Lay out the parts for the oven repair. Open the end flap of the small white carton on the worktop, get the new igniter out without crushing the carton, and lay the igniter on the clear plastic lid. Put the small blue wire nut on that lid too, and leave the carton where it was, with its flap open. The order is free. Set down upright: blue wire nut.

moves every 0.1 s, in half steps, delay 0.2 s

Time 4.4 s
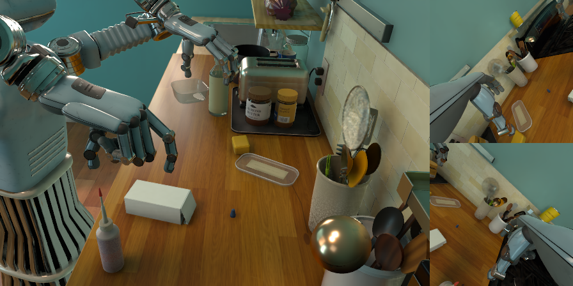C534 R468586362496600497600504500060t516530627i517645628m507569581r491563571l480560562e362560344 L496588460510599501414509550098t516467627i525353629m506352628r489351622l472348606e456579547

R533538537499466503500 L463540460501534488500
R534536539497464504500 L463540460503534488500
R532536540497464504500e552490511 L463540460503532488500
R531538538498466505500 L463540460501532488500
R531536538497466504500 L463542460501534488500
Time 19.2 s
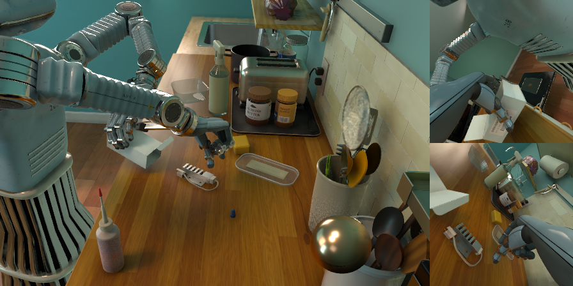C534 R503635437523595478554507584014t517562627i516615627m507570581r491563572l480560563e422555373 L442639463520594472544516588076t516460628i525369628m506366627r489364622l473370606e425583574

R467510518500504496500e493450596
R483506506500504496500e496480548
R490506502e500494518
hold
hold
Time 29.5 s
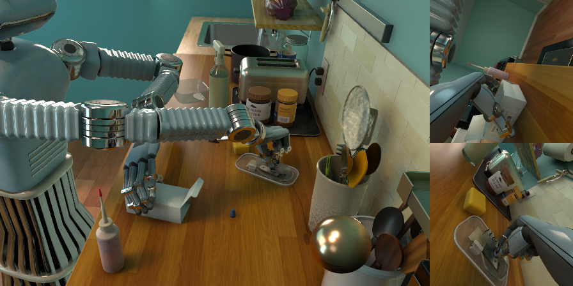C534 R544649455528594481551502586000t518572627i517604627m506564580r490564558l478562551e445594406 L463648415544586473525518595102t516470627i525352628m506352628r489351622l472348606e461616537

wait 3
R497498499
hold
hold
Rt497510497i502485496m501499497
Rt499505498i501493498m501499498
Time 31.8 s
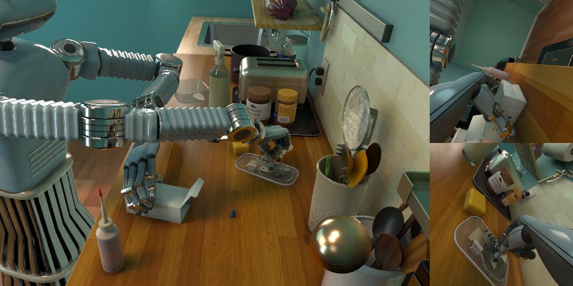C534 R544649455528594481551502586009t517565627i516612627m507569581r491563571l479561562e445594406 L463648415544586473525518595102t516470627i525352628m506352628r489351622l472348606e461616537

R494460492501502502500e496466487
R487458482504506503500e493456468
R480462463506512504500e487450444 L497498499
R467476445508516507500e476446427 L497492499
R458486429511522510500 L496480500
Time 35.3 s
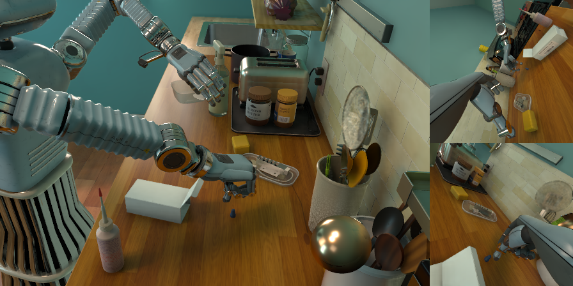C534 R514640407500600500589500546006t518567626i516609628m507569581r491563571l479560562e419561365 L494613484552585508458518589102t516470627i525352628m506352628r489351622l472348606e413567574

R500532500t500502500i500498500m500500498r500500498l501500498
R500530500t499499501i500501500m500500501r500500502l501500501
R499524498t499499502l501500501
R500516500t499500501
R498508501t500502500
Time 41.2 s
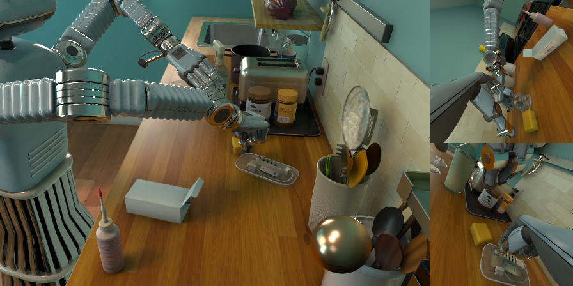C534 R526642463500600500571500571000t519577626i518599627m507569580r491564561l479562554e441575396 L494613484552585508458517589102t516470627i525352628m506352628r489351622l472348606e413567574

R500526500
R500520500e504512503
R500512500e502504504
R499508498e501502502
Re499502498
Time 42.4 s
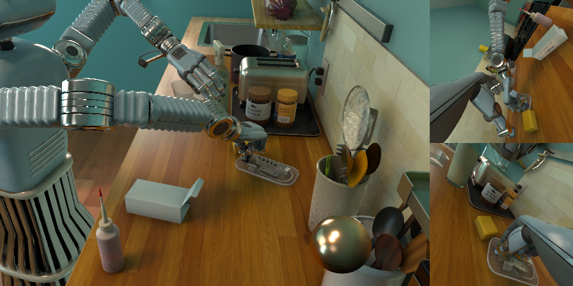C534 R526650463500600500571500571000t519577626i518599627m507569580r491564561l479562554e442579396 L494613484552585508458518589102t516470627i525352628m506352628r489351622l472348606e413567574

Rt500501500i500499500m500499500l500500501
Rt500497500i500502500m500499500l500500501
Rt500497499i500504499m500499499l501500500
Rt499493501i499511499m500500499r500500502l501500501
Rt497488501i499509500m500501500r500501504l501498504
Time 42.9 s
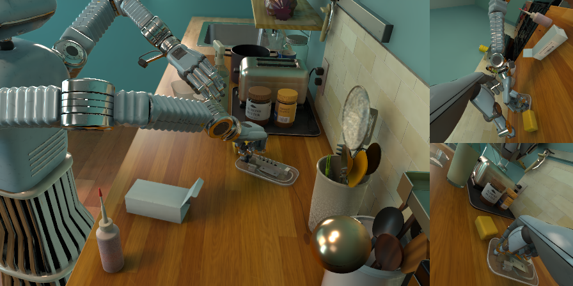C534 R526650463500600500571500571000t520576627i518601628m507568581r491564561l478562554e442579396 L494613484552585508458518589102t516470627i525352628m506352628r489351622l472348606e413567574

Rt497494500r499502505l501499505
Rt498497499r499501504l500501503
Rt499501500m500500501l501500502
Rt500501499r500500502l501500502
Rt500503498r500500502
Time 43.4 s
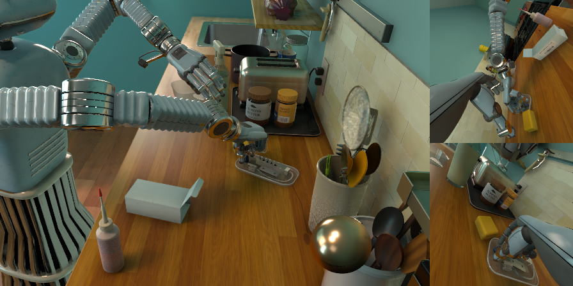C534 R526650463500600500571500571009t516565629i517610627m506570581r490565566l479562559e442579396 L494613484552585508458518589102t516470627i525352628m506352628r489351622l472348606e413567574

Rr500500502l501500502
R500498500
Rr500499502
R500492500l501500501
R499484498
R497472499r500499501
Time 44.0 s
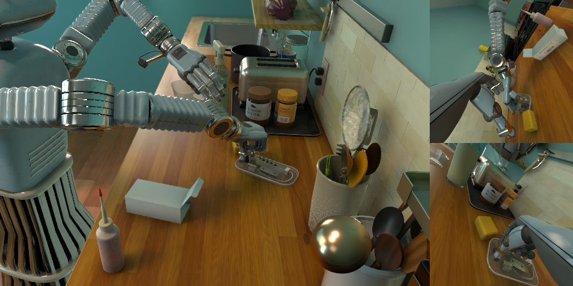C534 R526650463500600500571500571007t517566627i517610627m506570581r490565569l479561562e442579396 L494613484552585508458518589102t516470627i525352628m506352628r489351622l472348606e413567574

R496458500r500499501
R488444497r500499501e485458492
R474432492e479442483
R460426486e468430475
R448422483e459424469
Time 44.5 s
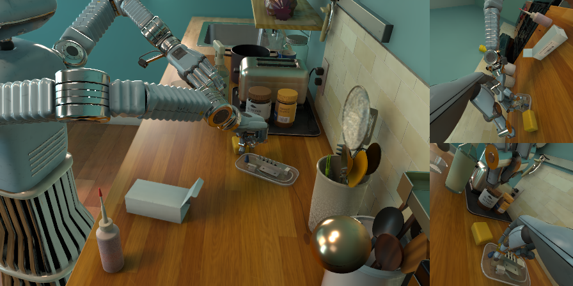C534 R525640462500600500571500571007t517566627i517610627m506570581r490564571l479561563e440573395 L494613484552585508458518589102t516470627i525352628m506352628r489351622l472348606e413567574

R440424482e454426469
R443428483e452432474
R453444485e460452477
R469462490e473472484
R482480495e485486492
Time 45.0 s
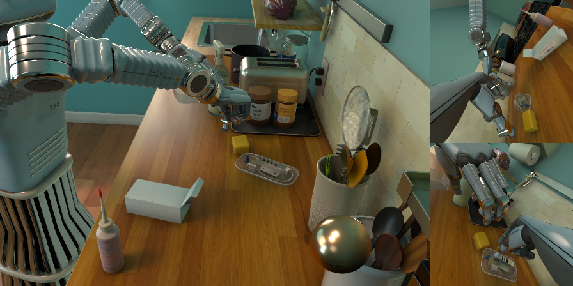C534 R513622459501600500571500571007t517566627i517610627m506570581r491563571l479561563e429553387 L494613484552585507458518589102t516470627i525352628m506352628r489351622l472348606e413567574

Re496496495
hold
hold
hold
hold
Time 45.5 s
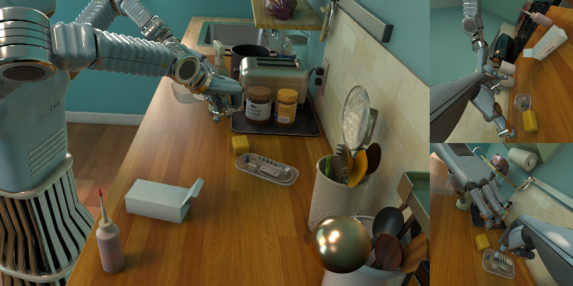C534 R507615457500600500571500571007t517566627i517610627m506570581r491563571l479561563e425549385 L494613484552585508458518589102t516470627i525352628m506352628r489351622l472348606e413567574

hold
hold
hold
hold
hold
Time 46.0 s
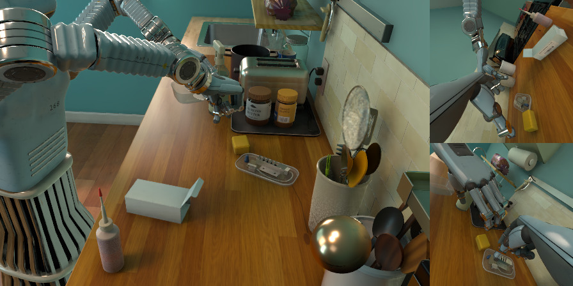C534 R507615457500600500571500571007t517566627i517610627m506570581r491563571l479561563e425549385 L494613484552585508458518589102t516470627i525352628m506352628r489351622l472348606e413567574

hold
hold
hold
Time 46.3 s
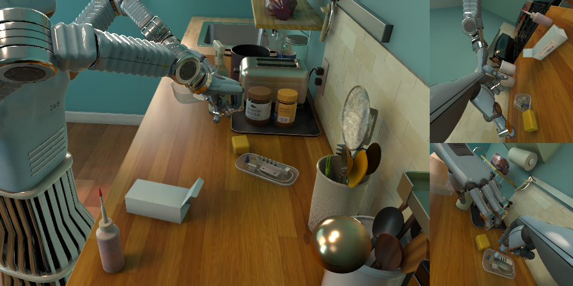C534 R507615457500600500571500571007t517566627i517610627m506570581r491563571l479561563e425549385 L494613484552585508458518589102t516470627i525352628m506352628r489351622l472348606e413567574

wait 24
Rt500501499
hold
Rt500501500
hold
hold
hold
hold
hold
hold
hold
hold
hold
hold
hold
hold
hold
Rm499500500
hold
hold
hold
hold
Ri499500500
hold
Rt499501500m501499500
hold
hold
Rm501500500
hold
hold
hold
hold
Rm499500500
hold
hold
Rt500500499
hold
hold
hold
hold
hold
hold
Rt499500500m501500500
hold
hold
Rt499500500
hold
hold
hold
Rt499500500m499500500
Rt500499500
Rt500499500
Rt501500500
Rt500501500
hold
hold
Rt499500500
Rm501499500
hold
hold
hold
hold
hold
hold
Rm500501500
hold
hold
Rm499500500
hold
hold
hold
hold
hold
hold
hold
Rm501499500
hold
hold
hold
hold
hold
hold
hold
Rm500501500
hold
hold
hold
hold
hold
Rm499500501
hold
hold
hold
hold
hold
hold
hold
hold
hold
Rm501499500
hold
hold
hold
hold
hold
Rm500501500
hold
hold
hold
hold
hold
hold
hold
hold
hold
hold
Rm499500500
hold
hold
hold
hold
hold
hold
hold
hold
Rm501500500
done
